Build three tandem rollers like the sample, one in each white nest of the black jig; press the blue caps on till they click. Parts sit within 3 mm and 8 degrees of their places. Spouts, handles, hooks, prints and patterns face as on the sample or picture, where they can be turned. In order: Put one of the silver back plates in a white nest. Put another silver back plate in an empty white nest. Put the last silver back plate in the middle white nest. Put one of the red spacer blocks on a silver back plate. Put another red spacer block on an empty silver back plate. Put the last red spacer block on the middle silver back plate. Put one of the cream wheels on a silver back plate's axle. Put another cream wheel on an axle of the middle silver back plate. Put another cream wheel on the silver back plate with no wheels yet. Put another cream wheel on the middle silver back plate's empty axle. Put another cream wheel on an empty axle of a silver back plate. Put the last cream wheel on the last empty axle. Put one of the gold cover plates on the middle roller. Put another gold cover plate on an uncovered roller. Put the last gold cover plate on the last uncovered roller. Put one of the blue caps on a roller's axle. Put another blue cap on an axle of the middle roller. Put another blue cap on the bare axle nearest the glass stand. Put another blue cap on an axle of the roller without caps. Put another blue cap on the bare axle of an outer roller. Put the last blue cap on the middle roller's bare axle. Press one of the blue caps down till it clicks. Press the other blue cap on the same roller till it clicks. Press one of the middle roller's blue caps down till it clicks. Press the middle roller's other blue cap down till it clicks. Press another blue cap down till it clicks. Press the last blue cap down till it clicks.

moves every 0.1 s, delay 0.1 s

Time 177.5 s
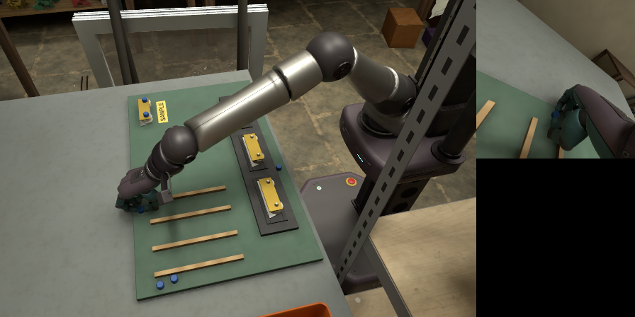C548 R444683368500600500400500495003t517533607i518561608m506543574r490540566l479539559e548602408

R501499501m500500497r500500497l500500497e497501503
R502497501m500500497r500500497
R503493501m500500497r500500497l500500498
R503487503m500500497r500500497l500501498
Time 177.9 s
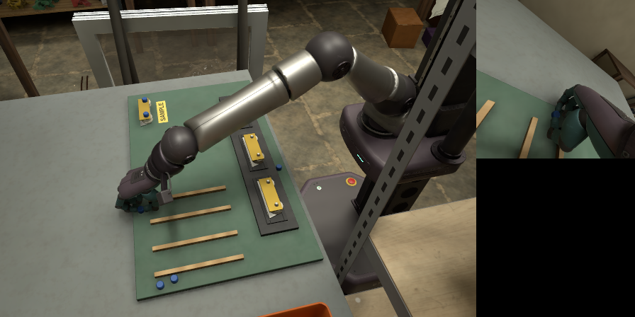C548 R444683368500600500400500495004t518533606i519560607m506544571r490540563l479539556e548602409

R509478508
R517469515t500503499m500500497r500501498l500501498
R529467525
R540473534
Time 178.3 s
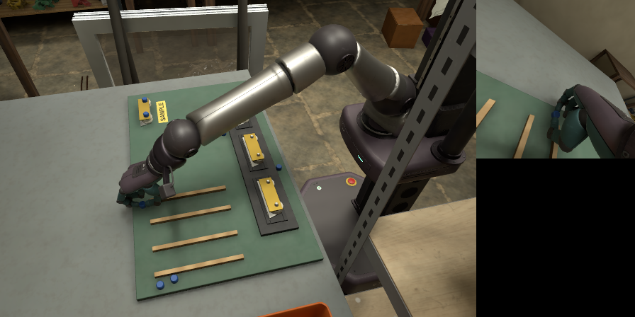C548 R446678369500600500400500495004t518533606i519560607m506544567r490540560l479540554e550598411

R548484541m500501499r500501499
R553492545
R555497546
R556498546
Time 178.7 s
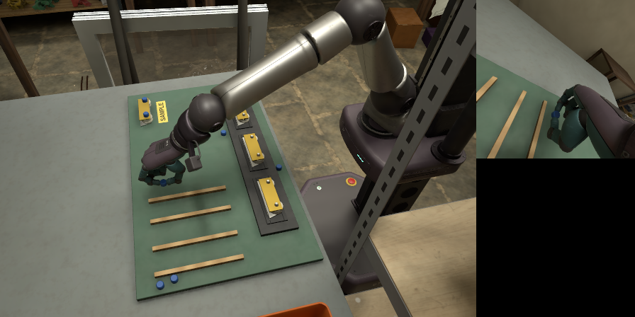C548 R460671381499600500400499495004t518533606i519560607m506544565r490541559l478541553e563585418

R555499546
R555499547
R555500547
R555500547
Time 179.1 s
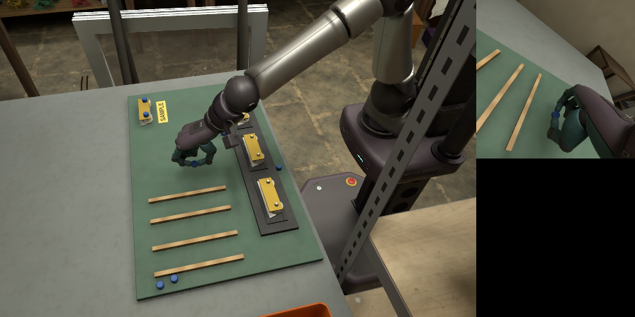C548 R477670395499600500400499495004t518533606i519560607m506545565r490541558l478541553e577575427

R555500547
R555500546
R554500544
R551500542
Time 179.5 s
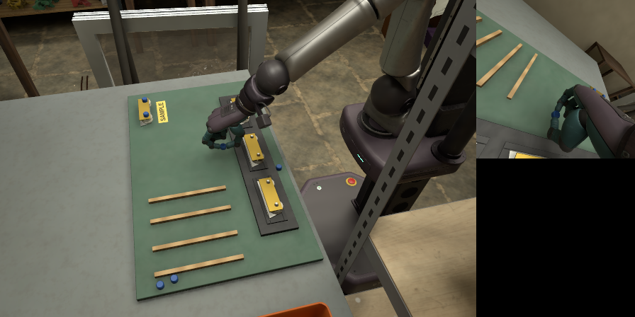C548 R494671410499600500400499495004t518533606i519560607m506545565r490541558l478541553e592569436

R543500536
R532500527
R520500517
hold
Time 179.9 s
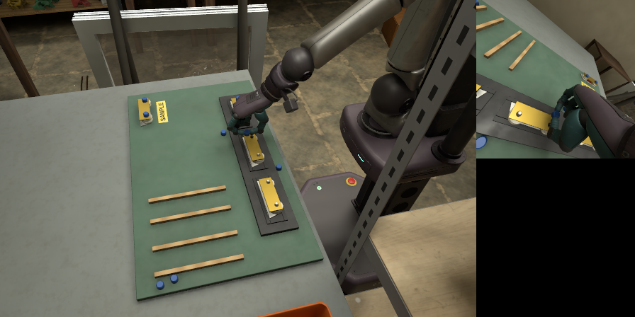C548 R509671422499600500400499495004t518533606i519560607m506545565r490541558l478541553e606567444

R504500504
hold
R501500501
hold
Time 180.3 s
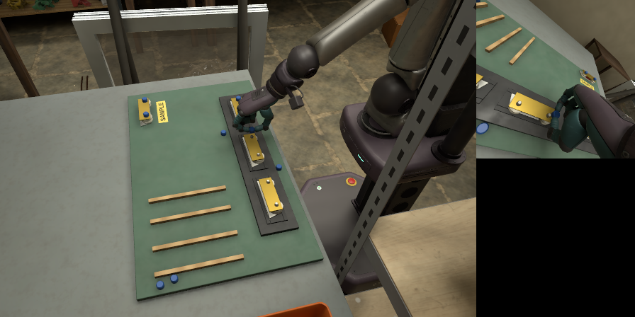C548 R511671424500600500400500495004t518533606i519560607m506545565r490541558l478541553e608567445

R501500500
R501501499
R501503497500501499500
R500504496
R500505496
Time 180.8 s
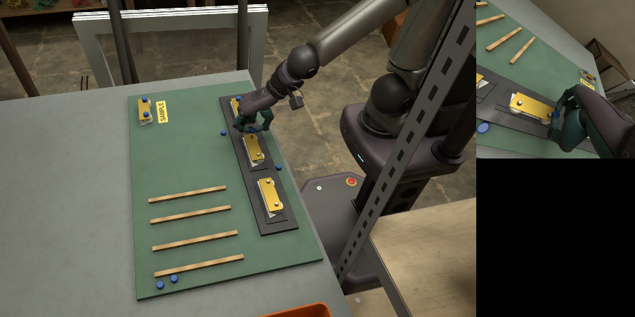C548 R511671424500600500400500495004t518533606i519560607m506545565r490541558l478541553e608567445

R500504497
R501504499
R501503500
hold
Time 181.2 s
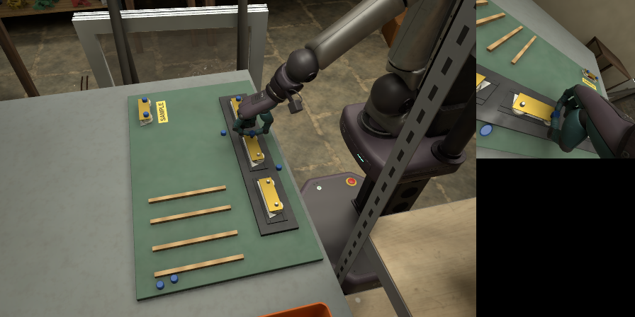C548 R511673422501600500400501496004t518533606i519560607m506545565r490541558l478541553e606567444

R500502500
R500503500
hold
R500503501
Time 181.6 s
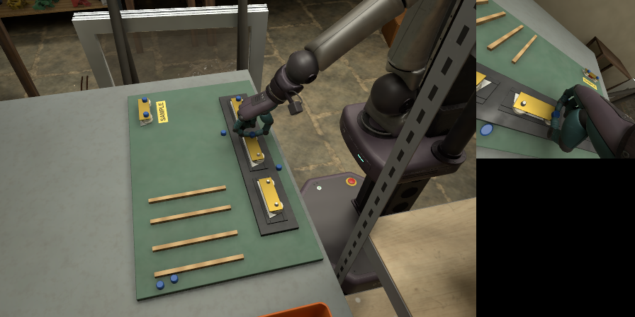C548 R511674422501600500400501496004t518533606i519560607m506545565r490541558l478541553e606567444

hold
hold
hold
hold
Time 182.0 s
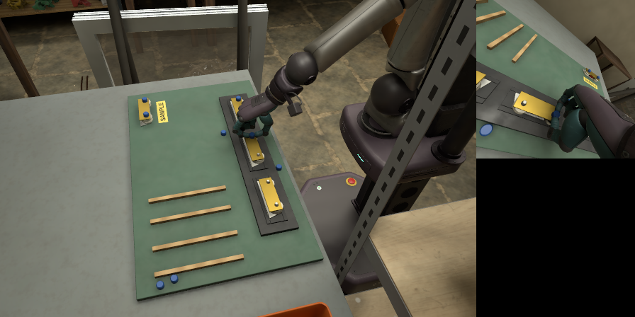C548 R511674422501600500400501496004t517533606i519560607m506545565r490541558l478541553e605567443

R501499501t501502499i500498500
R501498501t500501500i500499500
R501496501t500498500i500502500
R501494500t500496500i500504499
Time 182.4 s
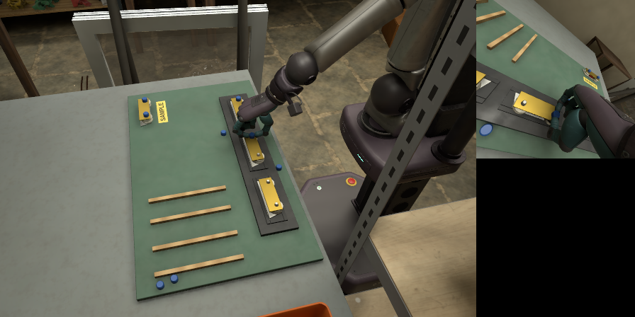C548 R511674422501600500400501496004t518533606i518561608m506545565r490541558l478541553e605567443

R500490500t500495501i500504499
R499487501500502500500t500496500
R497487503500506500500i500502500m500499504r500500502l500500502
R495489504500511500500i499501501m500500506r500500504
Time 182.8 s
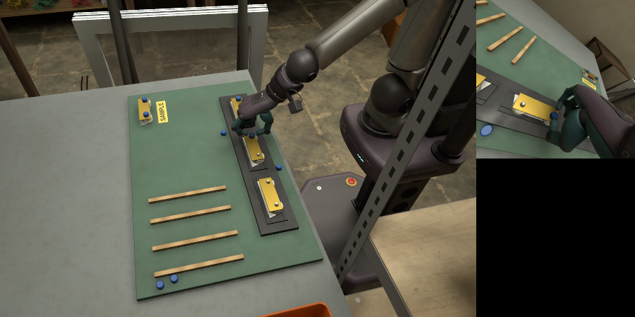C548 R511672422501600500400501496010t518529606i518565607m506545565r490541558l478541553e607567444

R492493505500517500500i499501501m500500506r500499503l501498503
R490496506500521501500m500500505r500500502l501498503
R488498507500524501500r500500502l500499504
R487499508500525501500r500500502
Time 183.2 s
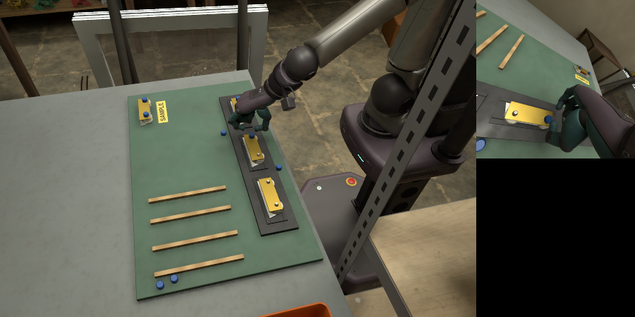C548 R509669423501600500401501511012t518528606i517566608m506544572r490541562l479539556e606567444

R487499508500525501500m500500501l500500502
R487500508500526500500r500500502
R488500508500526500500
R487500508500526500500r500500502
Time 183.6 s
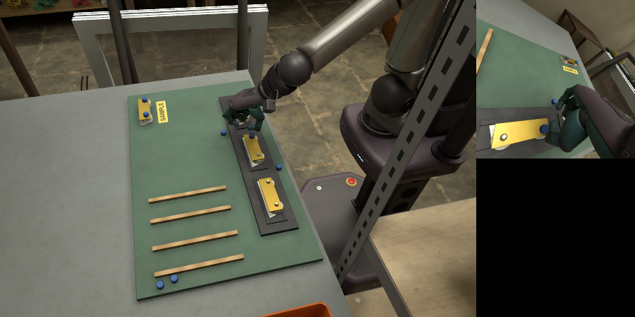C548 R505669426500600500407500538012t518528606i517566608m506544574r490541564l479539559e601567441

R488500508501526500500
R487499508501526500500
R488499508501525500500
R488499508500525500500
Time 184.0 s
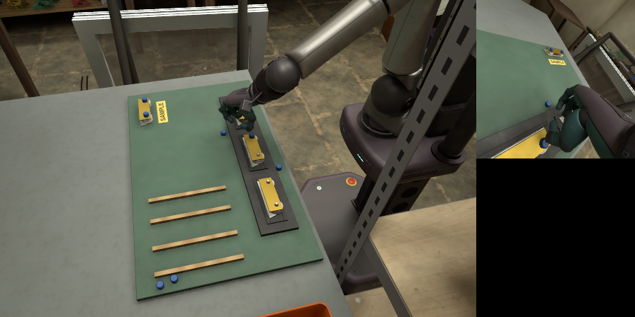C548 R501669428500600500420500560012t518528606i517566608m506544574r490541566l479539559e594568436

R488500508500525500500
R488500508500525501500
R489501507500523501500
R491504506500521500500
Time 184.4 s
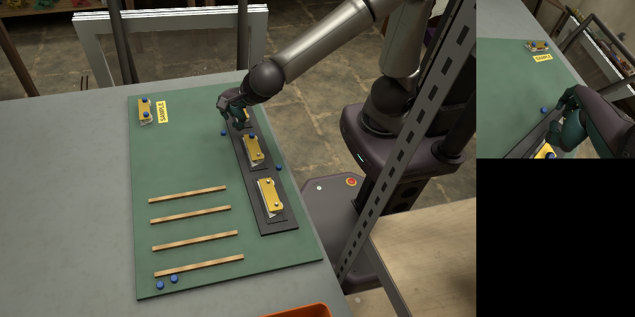C548 R497669430500600500442500582012t518528606i517566608m506544574r490541566l479539559e587571432

R493512505500515500500
R496521504500510500500
R498525503
R500523502
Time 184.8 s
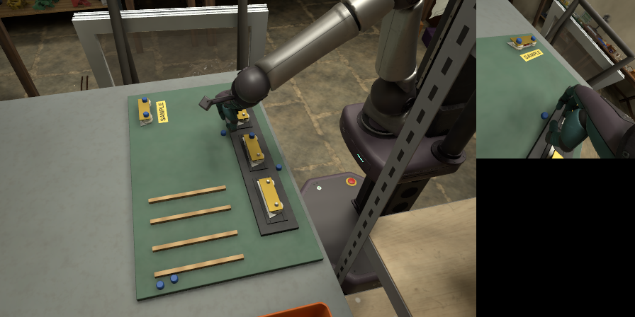C548 R494672432500600500459500591012t518528606i517566608m506544574r490541566l479539559e580573427

R501515501
hold
hold
hold
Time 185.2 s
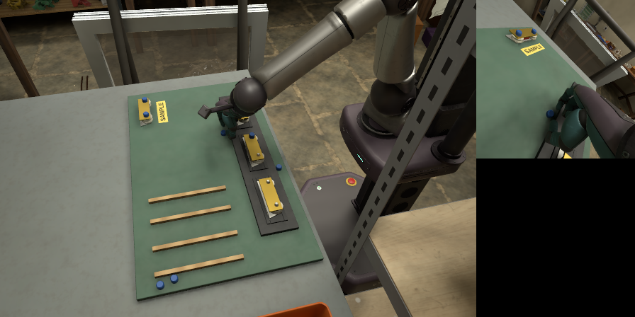C548 R494678432500600500461500592012t518528606i517566608m506544574r490541566l479539559e577575425

R500500501
hold
R499501501t500501500i500498499
R497502502500501500500t500503499i501496498m500500498r500500498l500501498
R496506503t500501500i500499500m500500501r499500500l500501500
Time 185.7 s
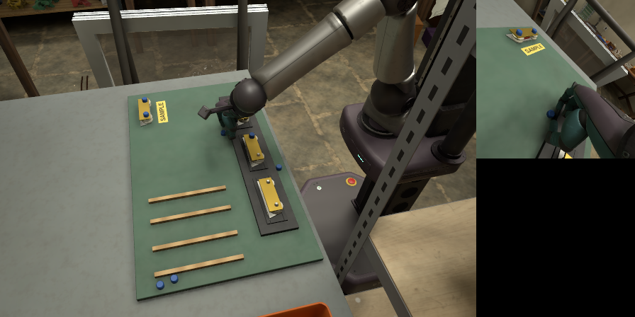C548 R494679432500600500460500592011t518528606i517565607m506544574r490541566l479539559e577575425

R496509503t500503499i500498499m500500499r500500498l500500499
R498511502t500500501i500500501m500500501r500500501l500500501
R499510502t500502500i500497500m500500499r500500499l501500499
Rt500499501i500501501m500500501r500500501l501500501
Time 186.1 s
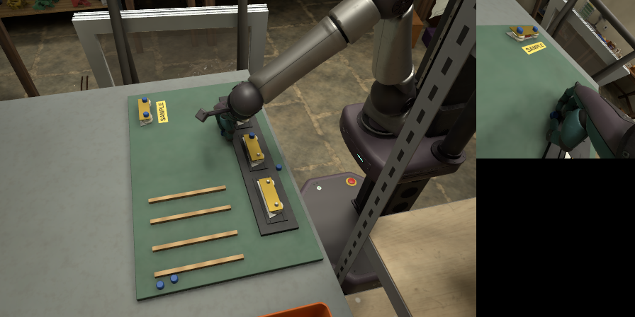C548 R492681432500600501461500592008t518530606i518564607m507544573r490541565l478539559e575576424

R500503501t500502500i500498500m499500500
Rt500500501i500501500m500500501
Rm500500501
hold
